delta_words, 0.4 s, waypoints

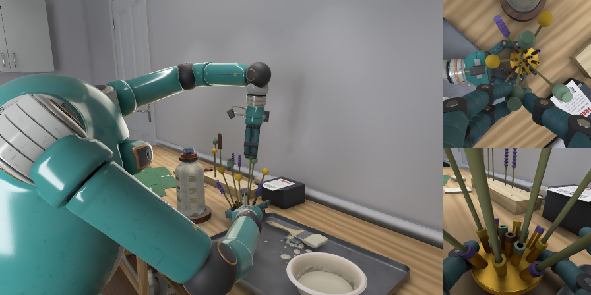R 70 413 963, 6 21 98, 99 -14 -3, 87, tips 0 -52 148, 12 76 146, -12 28 147. L 86 214 929, -9 99 9, 19 -7 98, 10, tips 0 14 144, 12 -14 146, -12 -12 146. Base. Camera 447, -1 21 98, 100 3 0

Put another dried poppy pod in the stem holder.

R right 0 tipaway 0 close 15t500506501i500500500m500489496 L down 9 away 1 close 10t500476487i500522490m500520491
